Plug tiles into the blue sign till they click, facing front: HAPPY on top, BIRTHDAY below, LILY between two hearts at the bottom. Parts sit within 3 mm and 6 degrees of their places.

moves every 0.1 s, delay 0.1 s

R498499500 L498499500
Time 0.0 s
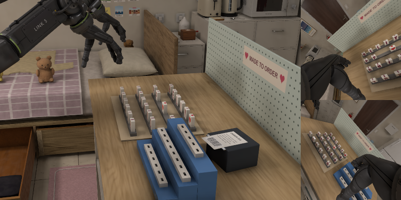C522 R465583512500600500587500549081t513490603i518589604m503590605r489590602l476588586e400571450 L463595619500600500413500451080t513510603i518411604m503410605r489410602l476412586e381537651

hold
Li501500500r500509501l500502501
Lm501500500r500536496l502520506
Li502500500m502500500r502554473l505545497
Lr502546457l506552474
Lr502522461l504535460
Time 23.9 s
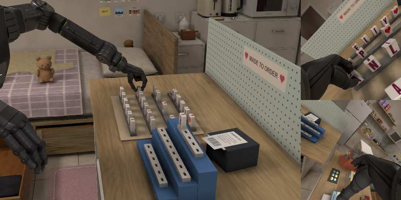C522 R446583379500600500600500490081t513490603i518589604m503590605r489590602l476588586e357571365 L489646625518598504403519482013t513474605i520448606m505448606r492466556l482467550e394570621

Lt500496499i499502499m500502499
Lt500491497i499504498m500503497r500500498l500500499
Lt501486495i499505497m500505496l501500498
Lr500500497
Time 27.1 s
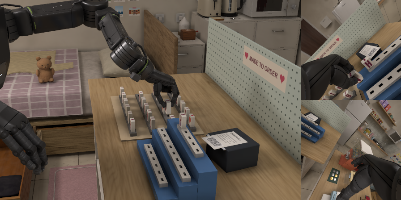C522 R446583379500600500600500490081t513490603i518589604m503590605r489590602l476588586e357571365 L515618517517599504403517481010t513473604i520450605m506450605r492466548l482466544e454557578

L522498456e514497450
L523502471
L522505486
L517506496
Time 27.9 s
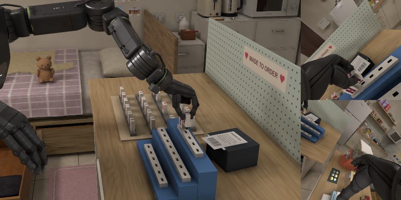C522 R446583379500600500600500490081t513490603i518589604m503590605r489590602l476588586e357571365 L527619499516599504403517480010t513473604i520450605m506450605r492466548l482466544e461556557

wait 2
L499500503
hold
Lm499505498r500499499l500499499
hold
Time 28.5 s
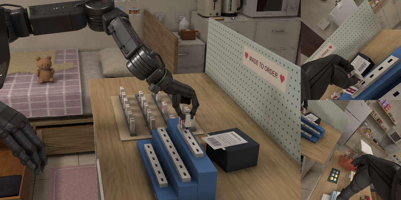C522 R446583379500600500600500490081t513490603i518589604m503590605r489590602l476588586e357571365 L527619500517599504403517480010t513473604i520450605m506450605r492466548l482466544e461556557

hold
L499502502499501502500
L499505502499502503500
L499506502499502503500
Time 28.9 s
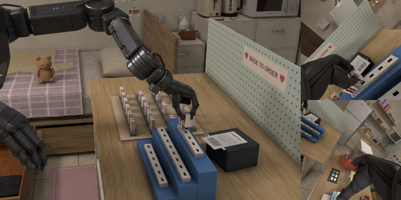C522 R446583379500600500600500490081t513490603i518589604m503590605r489590602l476588586e357571365 L527619500515599503403516481010t513472604i520450605m505450605r492465547l482465543e461556557

L499506502
L499505501
L499505501
L499505501
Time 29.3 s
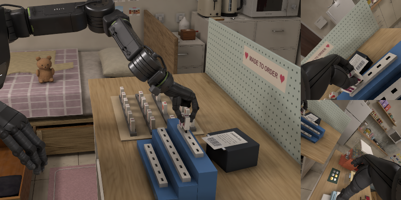C522 R446583379500600500600500490081t513490603i518589604m503590605r489590602l476588586e357571365 L527622500513599502403514482010t513472604i520450605m505450605r492465547l482465543e461558558

L499505501
hold
hold
hold
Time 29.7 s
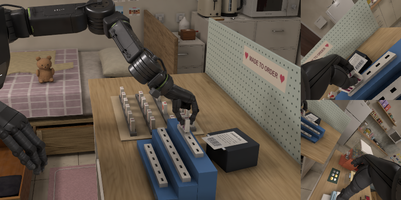C522 R446583379500600500600500490081t513490603i518589604m503590605r489590602l476588586e357571365 L527623500513599502403514482010t513472604i520450605m505450605r492465547l482465543e461559557

hold
L499502501t502476490i497513495m500510496r499499501l500500501
L499506501t505462477i496521489m499518490
L499511501t508455467i495526485m499523486
L499513501m498523486r500500499
L499515502t508456467i496527485l500500499
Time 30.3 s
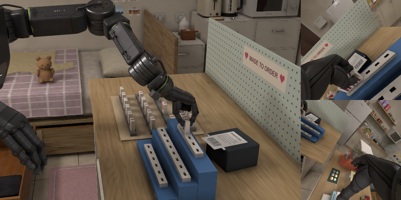C522 R446583379500600500600500490081t513490603i518589604m503590605r489590602l476588586e357571365 L527625500514599502403514482007t513471604i519451605m505451605r491464548l481465544e461560557

L500518502
L500518501i495527485m498524484
L500516501e501504495
L500510501
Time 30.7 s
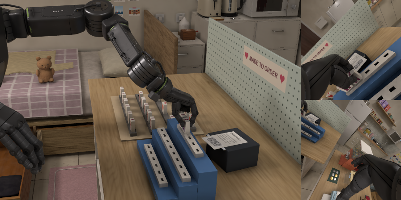C522 R445583379500600500600500490081t513490603i518589604m503590605r489590602l476588586e357571365 L527625500515599502403515482007t513469603i520450605m505450605r491464547l481465543e461561557

L500503501
L500499501
L500496501
hold
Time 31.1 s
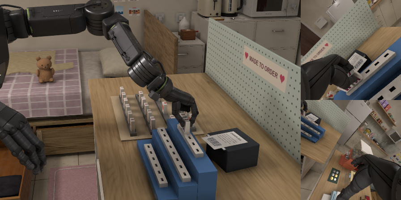C522 R446583379500600500600500490081t513490603i518589604m503590605r489590602l476588586e357571365 L527625500514599502403514482007t514470603i520450605m506450605r491464547l481465543e461560557

L499496501
hold
hold
L499498501t505463477i496520491m498519490
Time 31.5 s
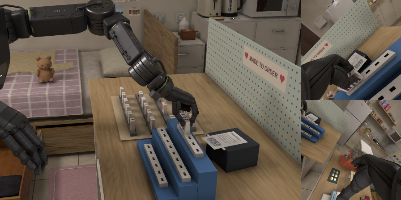C522 R446583379500600500600500490081t513490603i518589604m503590605r489590602l476588586e357571365 L527625500513599502403513482007t514470603i520450605m506450605r491464547l481465543e461559557

L499499501t501486495i499507498m499507497
Lt500501500i500499500m500499500
Lt500501500i500499500
Lt500501499i500498499m500498499
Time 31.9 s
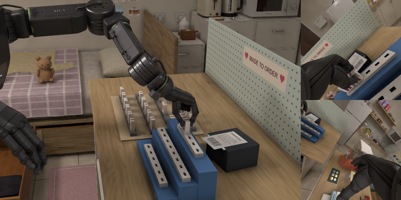C522 R446583379500600500600500490081t513490603i518589604m503590605r489590602l476588586e357571365 L527625500514599502403514482011t514472604i520449606m506449605r491464547l481465543e461559557

Lt500501499i500498499m500498499
Lt500505500i500495500m500494500r500500501l500500501
Lt499507500i500494500m500493500r500502503
Lt499505501m500496501r500501505l501502504
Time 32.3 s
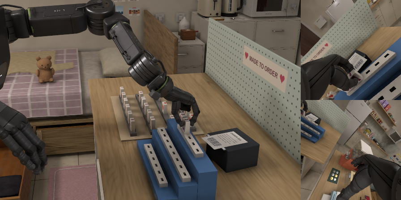C522 R446583379500600500600500490081t513490603i518589604m503590605r489590602l476588586e357571365 L527625500513599502403514482018t514475604i520445605m506445605r491464548l481465543e461559557

L498495501t499506500i500495500m500495500r500501503l501503504
L496485501t500506500i500494500m500494500r500500502l501501504
L494479506t500505500r500500502l500500503
L492478515
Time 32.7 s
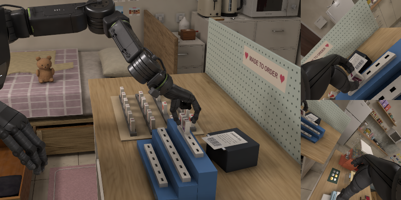C522 R446583379500600500600500490081t513490603i518589604m503590605r489590602l476588586e357571365 L526622500514599502403514482032t513483604i520439605m506438605r491466552l482467547e461558557

L491484530e492487528
L491494546r500500502l501500501e488490539
L490502559
L490507565500500500500
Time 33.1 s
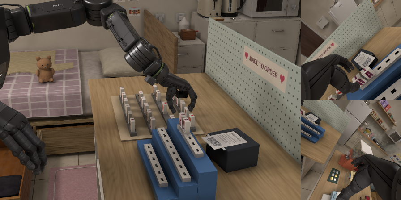C522 R446583379500600500600500490081t513490603i518589604m503590605r489590602l476588586e357571365 L524617510514599502403514482036t513485604i520437605m506436605r491466554l482467549e458554566

L489508567r500500501l500500501
L489508566500500499500e474504548
L489509567e471504546
L489509567e468505544
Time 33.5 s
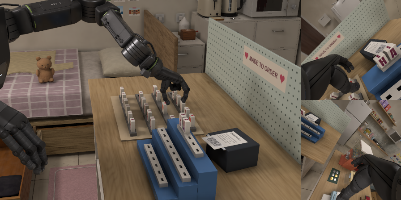C522 R446583379500600500600500490081t513490603i518589604m503590605r489590602l476588586e357571365 L520620533515599502403515482036t513485604i520437605m506436605r492466555l482467550e450555585

L490509567501500499500e466508542
L490509567e464508539
L490509567e464510535
L489509566e462514533
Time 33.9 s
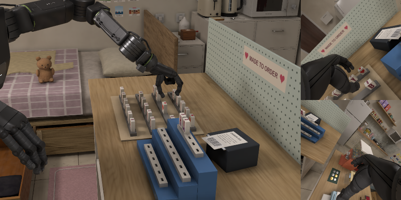C522 R446583379500600500600500490081t513490603i518589604m503590605r489590602l476588586e357571365 L517623556516599503403516483036t513485604i520437605m506436605r492466555l482467550e438557599

L489509567500499499500
L489509567
L489509567
L490508567500500499500
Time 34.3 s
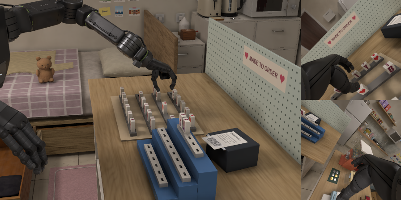C522 R446583379500600500600500490081t513490603i518589604m503590605r489590602l476588586e357571365 L514627578516599503403517482036t513485604i520437605m506436605r492466555l482467550e425562610

L490508566
L489509566501500499500
L489510566
L489510566
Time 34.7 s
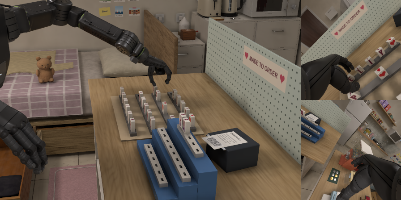C522 R446583379500600500600500490081t513490603i518589604m503590605r489590602l476588586e357571365 L510630601517598503403517482036t513485604i520437605m506436605r492466555l482467550e413565616

L490511563501500499500
L491513556501500498500
L493515545
L495517533
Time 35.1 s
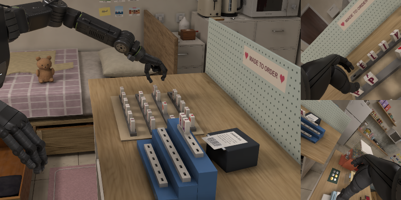C522 R446583379500600500600500490081t513490603i518589604m503590605r489590602l476588586e357571365 L507634622518598503403518483036t513485604i520437605m506436605r492466555l482467550e408566618

L496515521
hold
hold
hold
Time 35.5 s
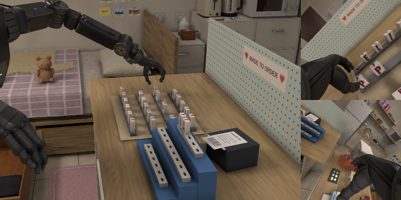C522 R446583379500600500600500490081t513490603i518589604m503590605r489590602l476588586e357571365 L506639629519598504403519483036t513485604i520437605m506436605r492466555l482467550e409567618

hold
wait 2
L500499498
hold
hold
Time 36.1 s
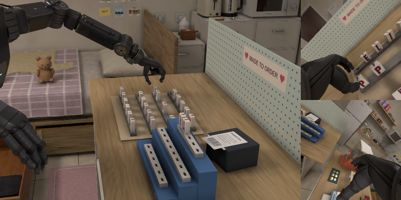C522 R446583379500600500600500490081t513490603i518589604m503590605r489590602l476588586e357571365 L506639628519598504403519483036t513485604i520437605m506436605r492466555l482467550e409567618

L499499499
hold
hold
L499506499t500499500i500501500m500501500
L499512499t500495500i500505500m500504500
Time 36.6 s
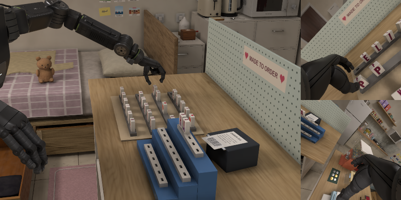C522 R446583379500600500600500490081t513490603i518589604m503590605r489590602l476588586e357571365 L506639628519598504403519483036t513485604i520437605m506436605r492466555l482467550e409567617

L499517500
L499517500i500505500m500504500
L499513500t500497500i500505500m500504500
L499509500t500497500i500504500m500504500
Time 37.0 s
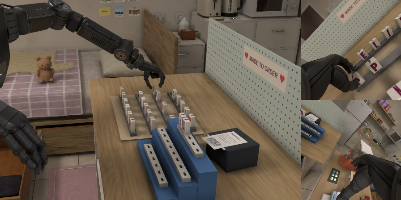C522 R446583379500600500600500490081t513490603i518589604m503590605r489590602l476588586e357571365 L506645628519598504403519483027t513480604i520442605m506440605r492466555l482467550e411568617

Li500505500m500504500
L499502500t500497500i500505500m500504500
Lt500497500i500505500m500504500
Lt500497500i500505500m500504500
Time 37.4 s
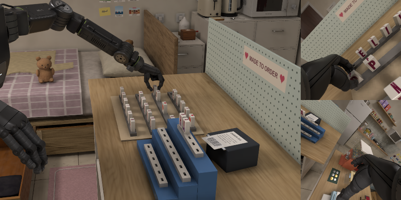C522 R446583379500600500600500490081t513490603i518589604m503590605r489590602l476588586e357571365 L506647628519598504403519483018t513477604i520448605m506445605r492466555l482467550e412569616

L499499500t500497500i500505500m500504500
Lt499496500i499505500m500504500
Lt500501500i499500500m500504500
Lm500505500
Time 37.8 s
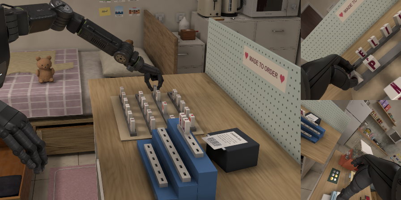C522 R446583379500600500600500490081t513490603i518589604m503590605r489590602l476588586e357571365 L506646628519598504403519483012t513475605i520452606m506450605r492466555l482467550e412569616

Lt500498500i500503499m499500500
Lt500491498i500505499m499501499l500500499
Lt501486497i499507498m499502498r500500497l500500498
L499500501t501486496i498507498m500505498l501500498
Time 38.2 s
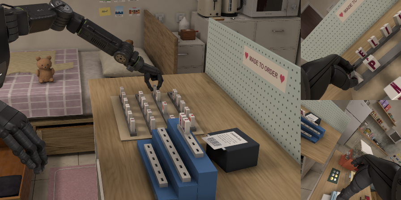C522 R446583379500600500600500490081t513490603i518589604m503590605r489590602l476588586e357571365 L506647628519598504403519483011t512475604i520452606m505451605r492466555l482467550e412569616

Ll501500498
Li498508497r500500498l501499498
L499499500r500500498
Lr500500498l500500498
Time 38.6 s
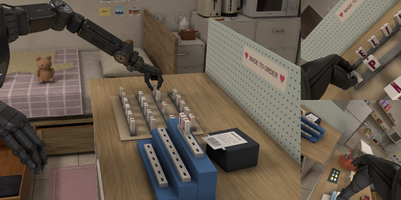C522 R446583379500600500600500490081t513490603i518589604m503590605r489590602l476588586e357571365 L506647628519598504403519483010t512474604i520452606m505451605r492466552l482466547e412569616

hold
L499494500i499508497r500500498l500500498
L499485500
L499473498
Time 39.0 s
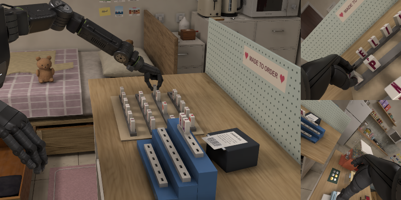C522 R446583379500600500600500490081t513490603i518589604m503590605r489590602l476588586e357571365 L506646628519598504403519483010t512474604i520453606m505451605r492466550l482466545e412569616

L499462494r500499498l500499498
L500458483
L501461469499500500500
L502468455
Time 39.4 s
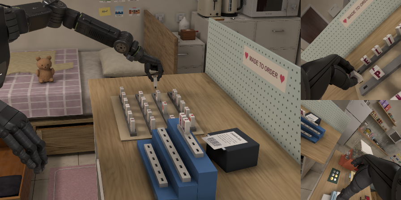C522 R446583379500600500600500490081t513490603i518589604m503590605r489590602l476588586e357571365 L506634625519598504403519483009t512474604i520453606m505451605r492465548l482465543e407567618

L503477442
L504483435500499500500r500499499
L504487431
L504488429
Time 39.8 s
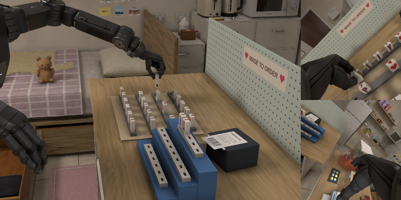C522 R446583379500600500600500490081t513490603i518589604m503590605r489590602l476588586e357571365 L508626606518598504403519482009t512474604i520453606m505451605r492465547l482465543e406566618

L504488429499500501500
Re501500500 L504488429e533493486
L503488429e536492483
L504488429e541491478
